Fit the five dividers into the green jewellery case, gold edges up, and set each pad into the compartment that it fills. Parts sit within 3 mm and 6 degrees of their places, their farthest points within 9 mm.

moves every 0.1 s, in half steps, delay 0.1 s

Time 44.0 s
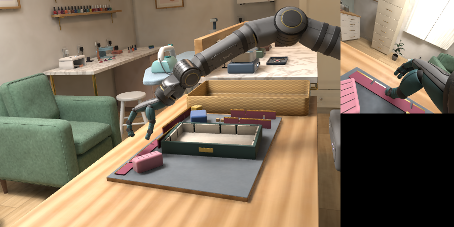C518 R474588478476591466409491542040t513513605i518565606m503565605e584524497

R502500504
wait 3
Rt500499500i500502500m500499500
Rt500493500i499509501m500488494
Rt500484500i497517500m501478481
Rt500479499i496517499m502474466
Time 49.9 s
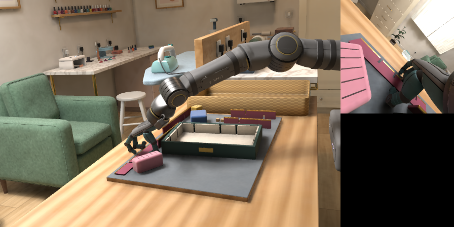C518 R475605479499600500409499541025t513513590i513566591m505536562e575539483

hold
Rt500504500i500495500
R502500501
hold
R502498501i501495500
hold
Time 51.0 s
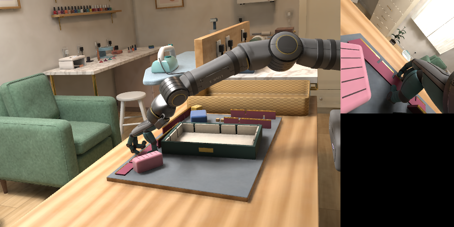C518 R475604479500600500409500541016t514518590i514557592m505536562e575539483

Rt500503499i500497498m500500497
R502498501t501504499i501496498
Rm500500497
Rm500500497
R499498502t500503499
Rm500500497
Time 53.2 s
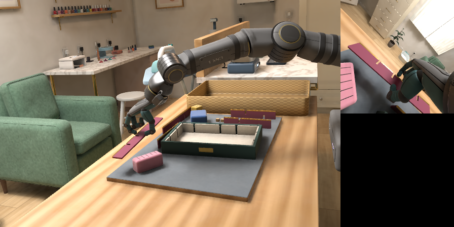C518 R475589479500600499409500541015t515519591i515557591m505538554e577533484

hold
hold
R512494504
R527488507
R557480517496498502500
R585476526494496501500
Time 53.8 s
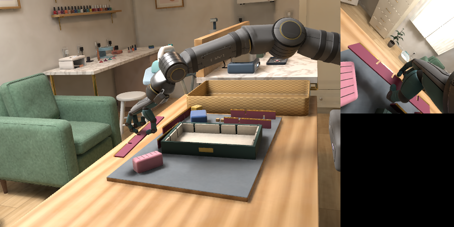C518 R477588479500600499409500540015t515519591i515557591m505538554e578530485

R612476533492494501500
R630482536492494501500
R639492538490492500500
R641506538490494500500e604406517
R634518534490494500500
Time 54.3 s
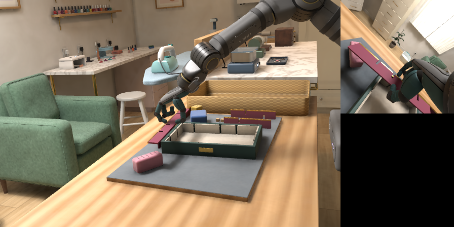C518 R500585486498600494407501536015t515519591i515557591m505538554e594508496

R621524532492494501500
R594524525493496500500
R564520518494496501500
R536512509
hold
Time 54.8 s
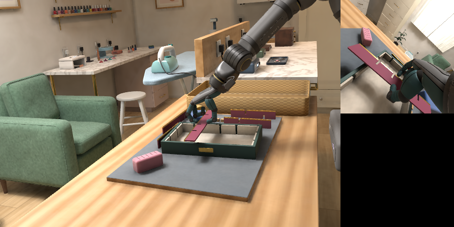C518 R520589491497599489406501533015t515519591i515557591m505538554e609496496

hold
R500502500500500497500
R499500502
R499500502
hold
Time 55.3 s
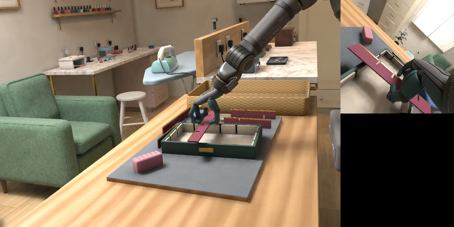C518 R521589491498599489406502533015t515519591i515557591m505538554e610495496

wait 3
R499500502
hold
hold
Rt498503498
hold
hold
R500502500499500502500
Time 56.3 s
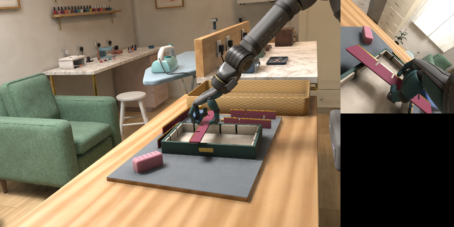C518 R521589491498599489406502533015t513520591i515558591m505538554e610496497

R500506500
R500512500
R500518503498500503500
R500522503
R500522503498500506500
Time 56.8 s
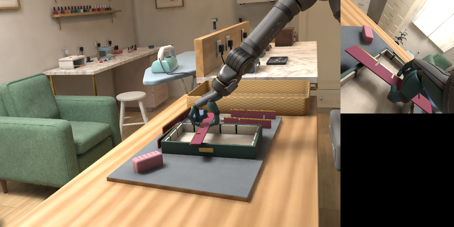C518 R521591491497599488406501533015t513520591i515558591m505538554e609496496

R500518500
R500512500
R502506501
Rt501503499i500495499
hold
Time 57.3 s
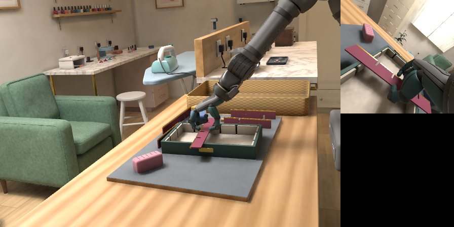C518 R521595491495599487406499533015t513520591i515558591m505538554e607496493

hold
Rt501502499i501496499
Rt500501500i500499500
Rt500499500i500501500
Ri500502500
Rt500497500i500503500
Rt499497500i499503500
Rt499494500i499507500m500499503
Rt500496500m500499506
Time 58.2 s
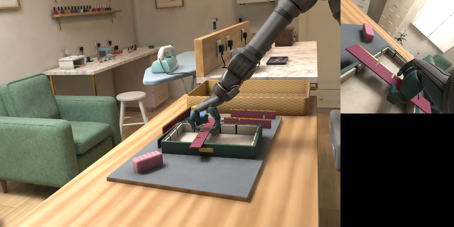C518 R521595491495599487406499533019t513517591i514560592m505538554e607496493

Rm500499506
Rm500500505
Rm500500503
R500492500
R500484500m500500501
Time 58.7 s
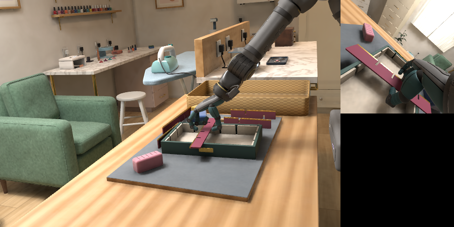C518 R521595491495599487406499533025t513513591i513566592m505536561e607496493

R499468502
R500454503
R500442503
R502440501
R500450500
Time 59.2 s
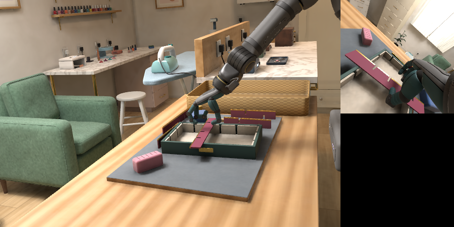C518 R521588492495599487406499533026t513513591i513566592m505536562e611495495

R500464500
R500480500
hold
R499496502
hold
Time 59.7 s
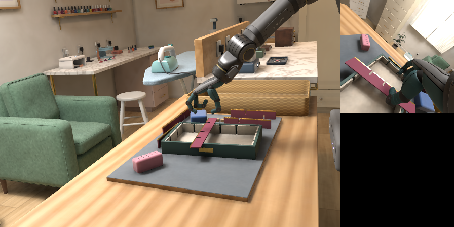C518 R521581491495599487406499533026t513513591i513566592m505536562e615493497

hold
hold
Ri500500501m500500501
Rt501496506i500505508m500501510
Rt501488512i502514513m499510528
Rt501481512i503519511m498535540
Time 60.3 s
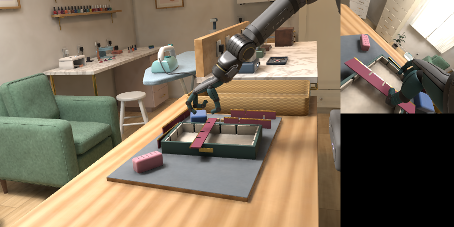C518 R521581491495599487406499533029t514511594i513569597m505536567e615493497

Rt499480506i504514505m499546533
Rt500488502i503506501m500540517
Rt499495500i502504499m500526503
Rt499498499m500513499
Rm500507499
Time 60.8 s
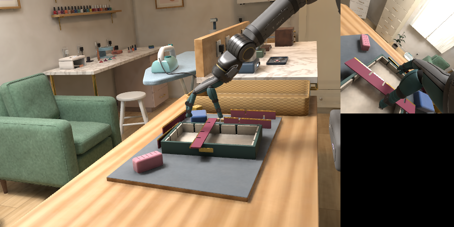C518 R521581491495599487406499533081t513491604i517588605m504585606e615493497

Rt500499500
Rt500499500
hold
hold
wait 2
R499500502498500496500t500507501i500498500m500497500
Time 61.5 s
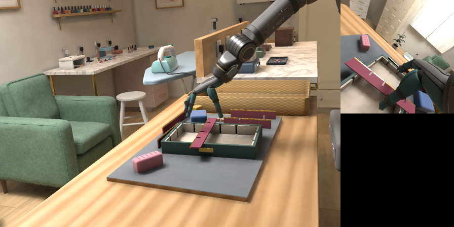C518 R521581491495599487406499533081t513490603i517587605m504590605e615493497

R498500503497500490500t500512501i500492500m500491500
R494500505495500479500t500515501i500489500m500487500
R491500506494498471500t500513500m500487500
R489500504493498462500t500512500i500491499m500488500
R488502506492498457500t500513500i500488500m500488500
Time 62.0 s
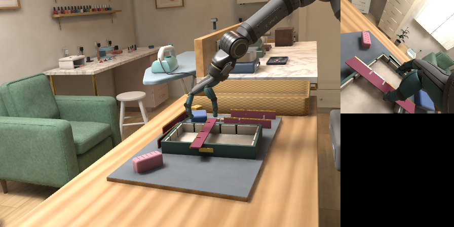C518 R520581492506599485406511533058t513506605i517576605m504576605e613496502

R488502506492496454500t500515500i500487500m500488500
R488504506491496451500t500513500i500488500m500488500
R488504506491496451500t500510500i500488500m500488500
R488506506491496451500t500503500i500495500m500490500
R488508506491494451500t500503500i500495500m500495500
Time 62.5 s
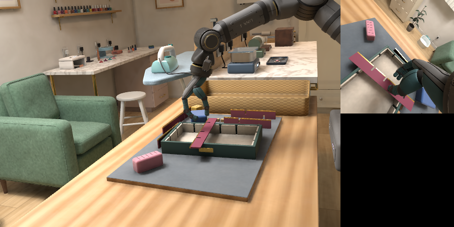C518 R519581493538590480414542529023t513523605i517558605m504558605e602508508

R489508504492494454500t500500499i500499500m499500500
R489508504492494457500t500505498i500495499m500500499
R492506504493494460500t500500499i500499500m500499500
R494506505494496468500t500503499i500497499m500498499
R496504505497496478500t500504500i500498500m500498500
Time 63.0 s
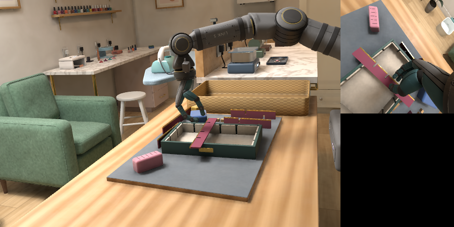C518 R517583493565573477431569522016t513526603i517554605m504555605e586524503

R500502503498498489500
Ri500498500m500499500
Rt500497501i500501501m500501501
Rm500500501
Rt500496501
hold
R499502502
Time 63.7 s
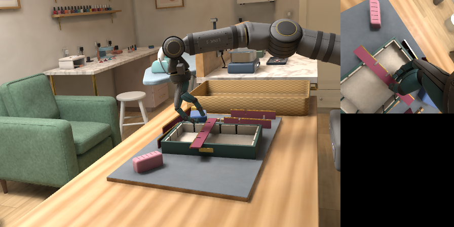C518 R517583494570568477436574521015t513526604i517553606m503554606e581532498

R499506502
R502516501
R502528501
R502538501
R502542501
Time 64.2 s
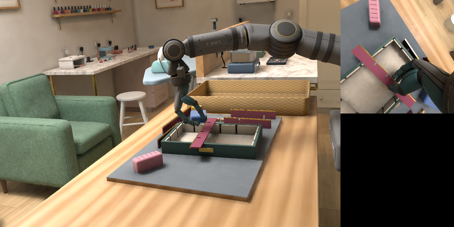C518 R517586494570568478436574521015t513526604i517553606m503554606e581532498

R502538501
R502530501
R503520500
R510510497
R514504495
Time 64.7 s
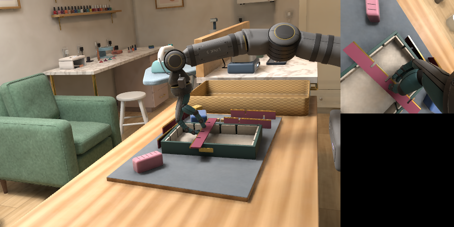C518 R518593494570568478436574521015t513526604i517553606m503554606e581535500

R519498494
R518498496
R515496496
R511492498
R506488499
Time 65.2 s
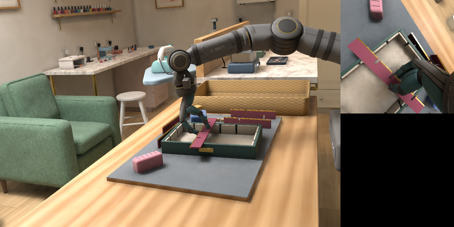C518 R521593493570568477436574521015t513526604i517553606m503554606e583531503

R503484500
R500484500
R500488500
hold
R502496501
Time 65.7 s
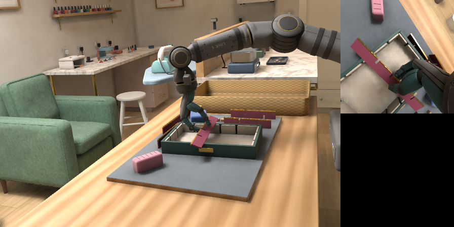C518 R521590492570568477436574521015t513526604i517553606m503554606e584529503

hold
hold
hold
Rt500503500i500495500m500497500
Rt500505500i500493500m500494500
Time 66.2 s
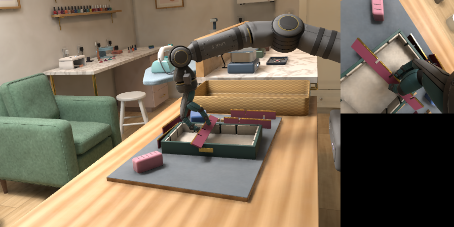C518 R521590492570568477436574521015t513526604i517553606m503554606e584529503

Ri500493499
Rt500505500i500492499m500494499
Rt500504500m500494499
Rt500504500m500495500
Rt500502499i500498499m500501500
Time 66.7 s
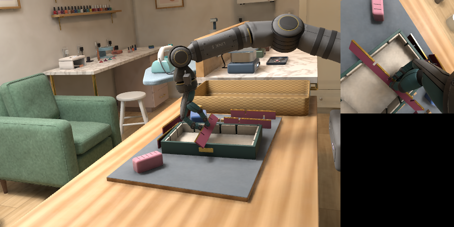C518 R521590492570568477436574521002t513531605i517545606m503545605e584529503

Rt500506497i500496498m500500499
Rt501510496i500493497m500499498
Rt501511496m500497498
Ri499493497
hold
